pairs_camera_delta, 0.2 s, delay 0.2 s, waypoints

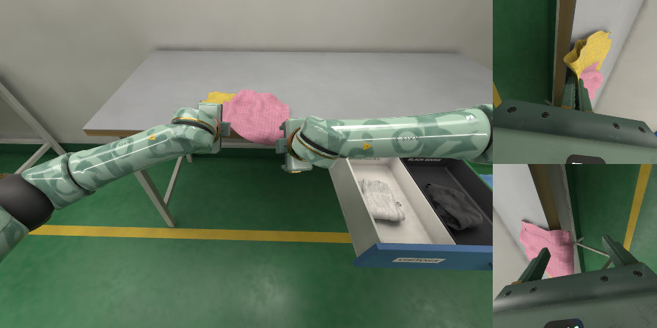R 104 -45 540, -9 -3 100, 6 100 4, 95. L -74 -107 561, 10 -24 97, 7 -97 -25, 3. Base. Head 0 48. Camera 516, 0 -67 -74

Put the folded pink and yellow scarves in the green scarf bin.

R: position x=-25 y=-8 z=+14 rotation rx=+1.8 ry=-2.1 rz=-1.7 | L: position x=+0 y=-1 z=+0 rotation rx=-0.3 ry=-0.4 rz=-0.4 grip=-3 | base forward=+0 left=+0 turn_left=+0.0
